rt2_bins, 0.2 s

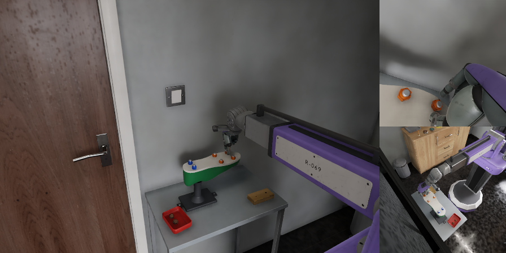R 748 -69 212, -2 0 -100, 93 -38 -2, 14, tips 15 24 122, 15 71 123, 6 36 87, -8 31 78, -18 32 70. Base. Camera -53 488 755, 83 -39 -41, -43 -90 -2

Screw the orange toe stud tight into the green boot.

0 128 128 127 129 128 208 215 128 128 128 128 128 128 128 128 128 128 128 128 128 128 128 128 128 128
